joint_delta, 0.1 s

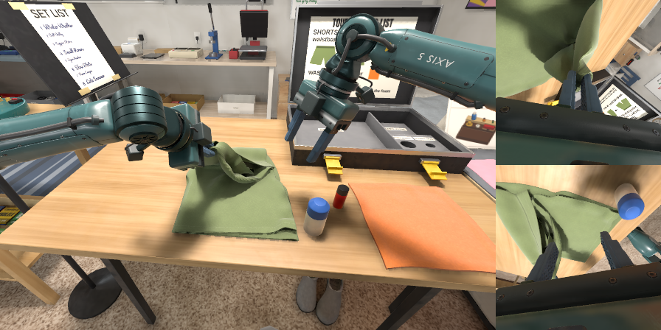R joints 105 27 -90 77 -66 86 -75, 524 -71 952, -2 31 -95, -81 -57 -17, 65. L joints 93 50 -83 121 56 -71 173, 524 134 931, 70 -20 -68, 71 19 68, 10. Torso joints 248. Base. Head 5 36. Camera 116 8 1191, 81 7 -59, 9 -100 0

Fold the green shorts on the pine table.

R478440504429504466545496 L492507507503499511504496 B500500500
